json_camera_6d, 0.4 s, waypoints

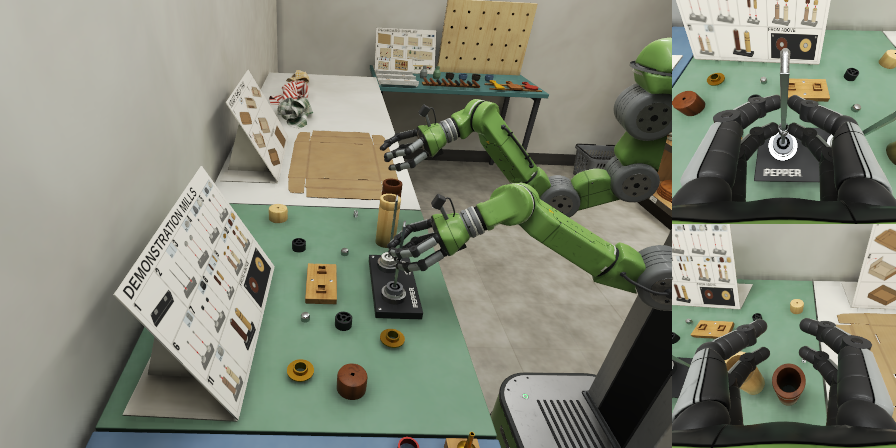R 140 -177 1187, -91 39 13, -11 -52 85, 35, tips 18 -26 147, 18 25 146, -18 26 147, -18 -26 147. L 129 64 947, -88 41 24, -1 -52 86, 4, tips 18 11 145, 18 -9 145, -18 -13 146, -18 12 146. Base. Camera 1480, 5 -85 -52
{"right": {"position": [0.140, -0.177, 1.187], "rotation": [-0.393, -0.759, -0.520, -0.105, -0.524, 0.845], "gripper": 0.035, "thumb": [0.018, -0.026, 0.147], "index": [0.018, 0.025, 0.146], "middle": [-0.018, 0.026, 0.147], "ring": [-0.018, -0.026, 0.147]}, "left": {"position": [0.129, 0.064, 0.947], "rotation": [-0.475, -0.750, -0.460, -0.010, -0.518, 0.855], "gripper": 0.004, "thumb": [0.018, 0.011, 0.145], "index": [0.018, -0.009, 0.145], "middle": [-0.018, -0.013, 0.146], "ring": [-0.018, 0.012, 0.146]}, "base": [0.000, 0.000, 0.000]}

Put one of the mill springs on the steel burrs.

{"right": {"position": [0.140, -0.177, 1.187], "rotation": [-0.393, -0.759, -0.520, -0.105, -0.525, 0.845], "gripper": 0.035, "thumb": [0.018, -0.026, 0.147], "index": [0.018, 0.025, 0.146], "middle": [-0.018, 0.026, 0.147], "ring": [-0.018, -0.025, 0.147]}, "left": {"position": [0.128, 0.102, 0.971], "rotation": [-0.474, -0.751, -0.460, -0.010, -0.518, 0.855], "gripper": 0.004, "thumb": [0.018, 0.011, 0.145], "index": [0.018, -0.009, 0.145], "middle": [-0.018, -0.009, 0.145], "ring": [-0.018, 0.009, 0.145]}, "base": [0.000, 0.000, 0.000]}
